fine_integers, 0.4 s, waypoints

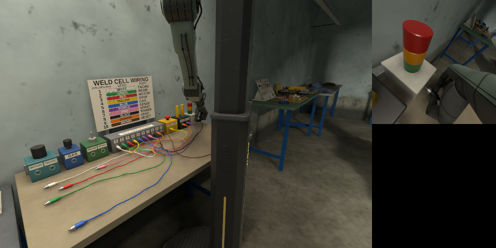R 237 -662 30, 19 18 -96, -23 -95 -22, 2, tips 24 41 128, 24 69 130, 8 54 76, -13 52 67. Base. Camera -198 664 458, 36 -88 -30, -93 -37 -3
23667,-66168,2997,-29054,3644,-2540,193,2402,4051,12803,2440,6894,13014,818,5416,7557,-1336,5214,6740,0,0,0

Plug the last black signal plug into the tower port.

24632,-66431,2997,-28980,4616,-2400,0,2498,4799,12452,2540,6197,12663,820,5415,7577,-1336,5215,6646,13,0,7
